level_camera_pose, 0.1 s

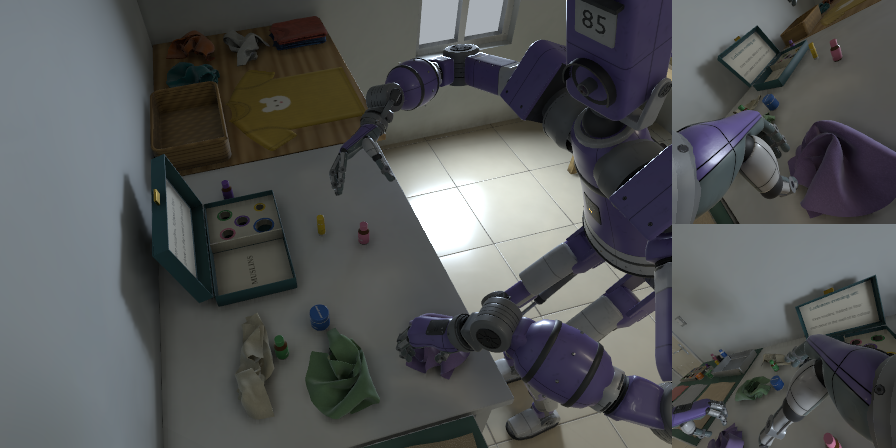R 28 750 845, 22 50 -83, -97 0 -26, 96, tips 15 -12 123, 21 106 124, 4 106 125, -13 107 122. L 136 917 517, -2 100 1, 90 3 -43, 38, tips 14 -20 124, 22 -74 126, 4 -72 125, -13 -73 122. Base. Camera 971, -3 72 69, 100 5 0
R507688461522550417403500474096t500500500i500500500m500500500r500500500 L534729379498600501590503457038t500500500i500500500m500500500r500500500 B500500500

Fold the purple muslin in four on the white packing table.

L534730379498600501590503457038t500501500
